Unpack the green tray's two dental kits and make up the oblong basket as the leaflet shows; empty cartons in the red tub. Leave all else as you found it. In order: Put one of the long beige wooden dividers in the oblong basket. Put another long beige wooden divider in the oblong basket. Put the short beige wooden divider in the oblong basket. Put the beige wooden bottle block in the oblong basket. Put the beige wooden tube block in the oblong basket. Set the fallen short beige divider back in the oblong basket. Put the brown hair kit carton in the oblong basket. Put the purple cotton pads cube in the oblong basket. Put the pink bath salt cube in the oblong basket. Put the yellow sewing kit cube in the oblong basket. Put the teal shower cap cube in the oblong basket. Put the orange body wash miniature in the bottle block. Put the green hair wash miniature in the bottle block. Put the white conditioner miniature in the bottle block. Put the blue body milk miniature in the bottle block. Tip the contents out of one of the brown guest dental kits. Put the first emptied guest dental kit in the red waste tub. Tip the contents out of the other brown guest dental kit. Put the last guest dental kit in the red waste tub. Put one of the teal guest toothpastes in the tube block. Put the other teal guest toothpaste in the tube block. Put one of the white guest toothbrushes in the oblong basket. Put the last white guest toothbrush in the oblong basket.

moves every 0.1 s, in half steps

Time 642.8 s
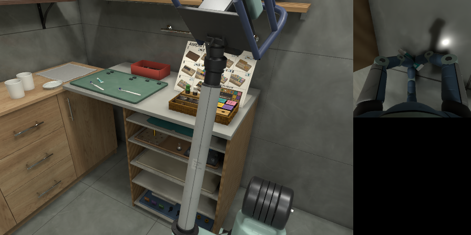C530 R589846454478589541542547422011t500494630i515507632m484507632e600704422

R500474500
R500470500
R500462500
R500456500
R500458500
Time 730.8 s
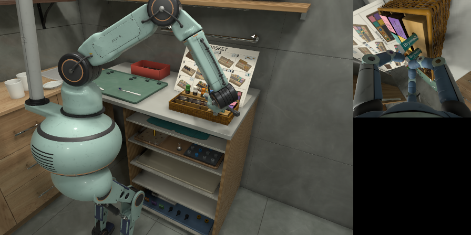C530 R546621493504555584410538480018t500475635i500500629m478513638e490520457

R490474482m499501501
R496486489
Rm499500501
Rm499500501
hold
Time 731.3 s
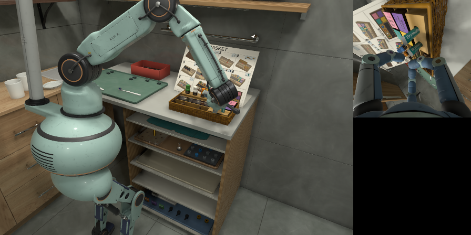C530 R545617490504555584410538479019t500475635i500500629m477513639e488517456

Rm499501501
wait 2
R486484512497496492500t500500497i522512503m502499493
R468470526494488483500
R445474544488478472500
R426484562483470461500
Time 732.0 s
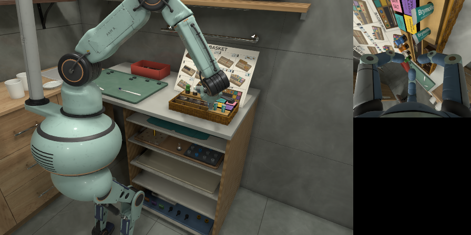C530 R536613497504559580421551467033t500475633i520511632m478513633e483510461

R413492572480464455500
R406496575479460452500
R404498575478456454500
R402498575478454454500
R402498575480452457500
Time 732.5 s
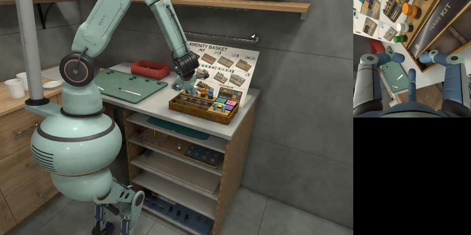C530 R510612518504572569468566432035t500474632i522512632m478513633e463495476

R404500573480450459500
R402500573480450461500
R401498568479450463500
R399498566481448463500
R399498566481446465500
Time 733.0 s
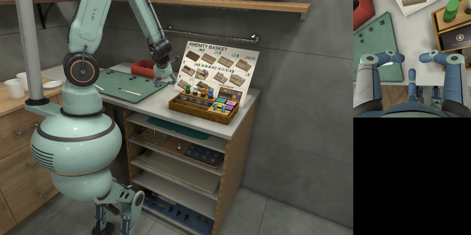C530 R483612537503583555529552420035t500474632i522512632m478513633e442486485

R397500566481444467500
R398504562480444471500
R394512561480442473500
R398516558481442475500
R412516550485450480500
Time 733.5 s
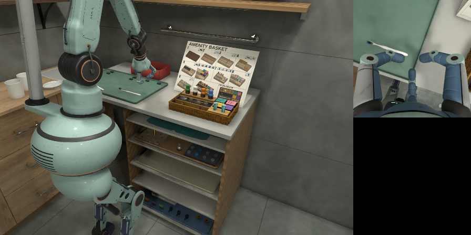C530 R455615553502592540578523442035t500474632i522512632m478513633e429484489

R425514540488458484500
R432512534488460488500
R433512532488462488500
R430512534488460488500
R430512534487460490500
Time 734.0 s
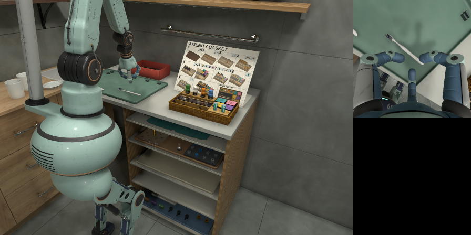C530 R436619562501595530596507474035t500474632i522512632m478513633e425486497

R416514538486452488500
R398518546484442487500
R390520548481438489500
R388522546481436489500
R391522542483438493500
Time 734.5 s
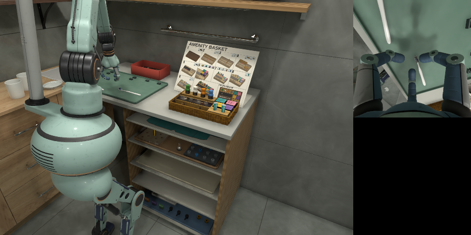C530 R407624574501599514596495529035t500474632i522512632m478513633e417492512

R397520539482442495500
R405518539484446498500
R414516534486450500500
R434512525490462501500
R453510517494472501500
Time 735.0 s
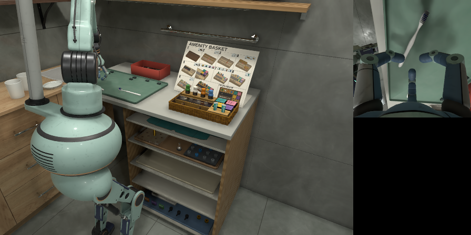C530 R384629582501600501573499568035t500474632i522512632m478513633e405502525

R472506510496484501500
hold
hold
hold
hold
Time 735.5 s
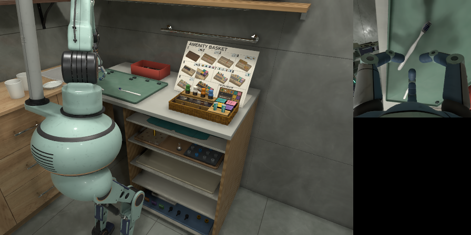C530 R382629583500600500570500571035t500474632i522512632m478513633e403504527

R500520500
R502540498
R502546498
R500538500
R500520500
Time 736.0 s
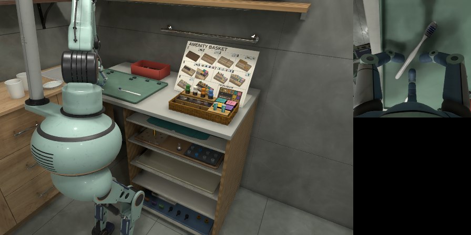C530 R382638583500600499570500571035t500474632i522512632m478513633e402509531

hold
hold
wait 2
R500502500
R500506500
R500510500
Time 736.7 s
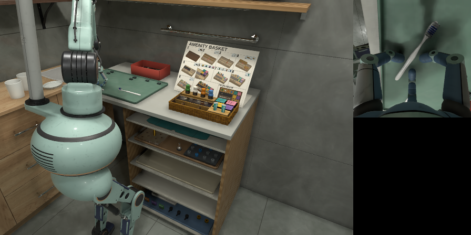C530 R382640582500600500570500571035t500474632i522512632m478513633e402509532

R500510500
R500510500
R500500500
Rt500501501i500501501m501500501
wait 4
Rt500505500i496498500m505497500
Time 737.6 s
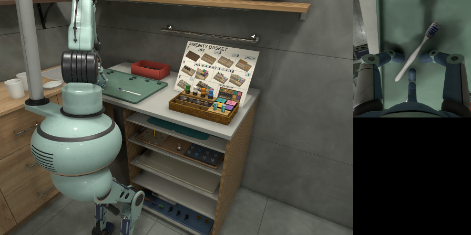C530 R382640582500600500570500571034t500475633i522513633m478513633e402510532

hold
Ri496497500
Rt500503500i496497500m505497500
Rt500503500i496497500m505497500
Rt500504500i495498500
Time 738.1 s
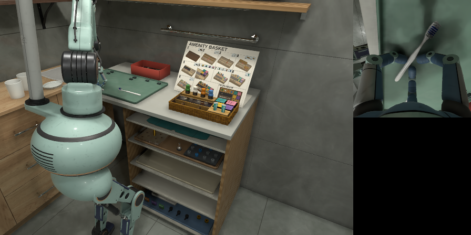C530 R382640582500600500570500571020t500481633i516509633m485509633e402510532

Rt500504500i495498500m505497500
Rt500504500i495498500m505497500
Rt500499500i496497500
Ri495497500m501499499
Rt500499499i495497499
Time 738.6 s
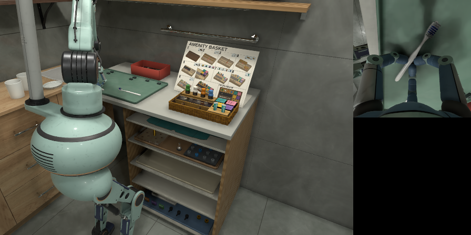C530 R382640583500600500570500571012t500482633i510506633m489507633e402510532

R500500500i495496499
Ri495496499
R500502500i495496499
Rt500504498i498498497m503498498
Rt500506497i497497496m505497497
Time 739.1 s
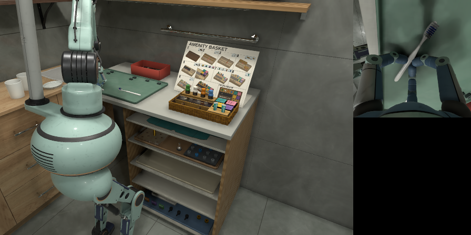C530 R382640583500600500570500571009t500482633i506505633m491506632e402510532

R500500500
R500500500i497496497
hold
hold
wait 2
R507484497500504500500
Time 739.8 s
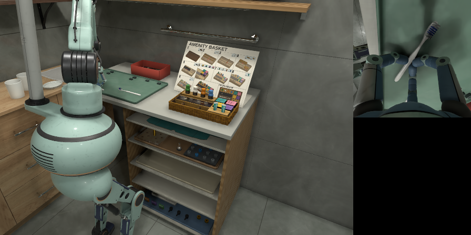C530 R382640583500600500570500571007t500483632i506506632m492506631e402510532

R518470490500510500500
R544468474500528500500i498495497m501497499
R573474458498544502500
R595482445498558502500
R606488441498564500500
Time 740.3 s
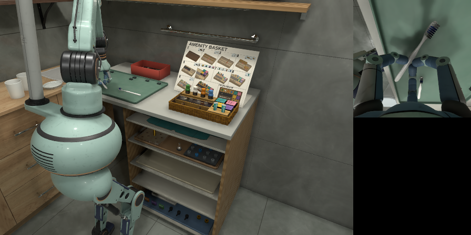C530 R397633574499600499589501545007t500483633i506505632m492506631e411501524

R610490437496568497500
R610492437496568497500
R608492437496566497500
R613492436496568497500
R612492438496568497500
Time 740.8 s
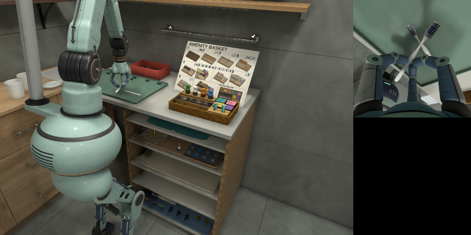C530 R428631557498600498598501482007t500483633i506505632m492506631e425494513

R610492437496566497500
R610492437496568497500
R612490438494568497500
R610492437494568497500
R612492438495568495500
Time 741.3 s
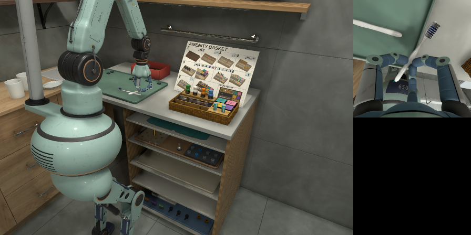C530 R458628539497600496568499426007t500483633i506505632m492506631e437491504

R612492438495566495500
R610492437495566495500
R612496440495568495500
R614498438495568495500
R610500439495564495500
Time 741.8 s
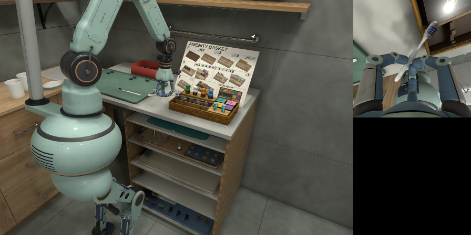C530 R489627522496600495510495401007t500483633i506505632m492506631e449493497

R608500441493564495500
R601502444493560495500i499494498m500496499
R588502452495552495500
R566500463497538495500
R546500474496526497500
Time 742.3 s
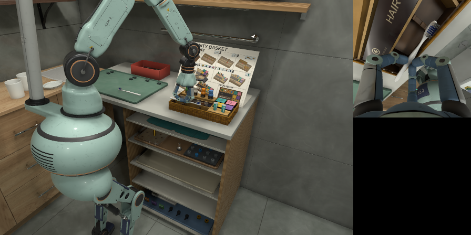C530 R513627508495600493459492409007t500482633i506505633m492505632e462499493

R526502488498514498500
Ri497496497m503498498
hold
hold
hold
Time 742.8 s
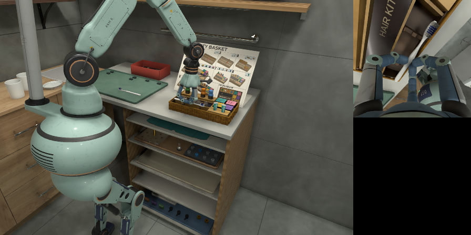C530 R516627506496600493454492412007t500482633i506505633m492506632e464500492

R500508502498500498500
R499516504
R499518504
R500516502500502498500
hold
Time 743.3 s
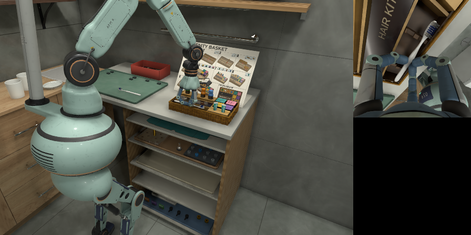C530 R516630507497600492453492412007t500482633i506505633m492506632e466501494

hold
hold
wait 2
Rt500502499i498498498m501499499
Rt500501500i499500500m501500500
Rt500498500i502501500m498501500
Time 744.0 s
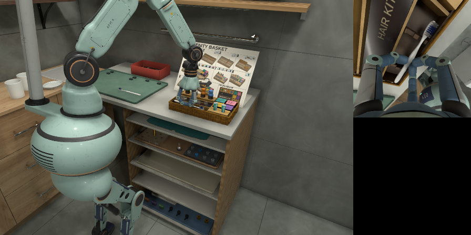C530 R516631507498600492453492412008t500482633i506506633m492506632e465501494

Rt500495500i504502500m496502500
Rt500493500i510505500m492504500
Rt500498500i509504500
Rt500502500m495502501
Rt500504500i504501500
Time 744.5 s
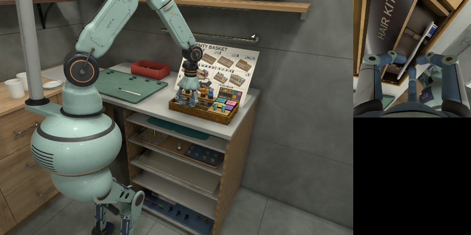C530 R516631507498600492453492412022t500479633i515510632m485510632e465501494

Ri503500500
Ri501500500m498500500
hold
Rm498500501
hold
R499494496t500488501i510506500m489507500
R494482489t500484506i520512514m475515514
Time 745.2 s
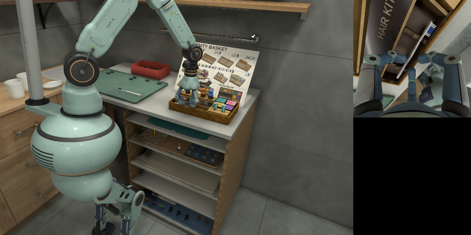C530 R516630506498600492453492412035t500474634i522512633m478513633e465501494

R490476482t500479513i518510513m481512513
R489480478i512507509m489507509
R489488476t500492506i506503503m497502503
R487492476
R489496476i502501501
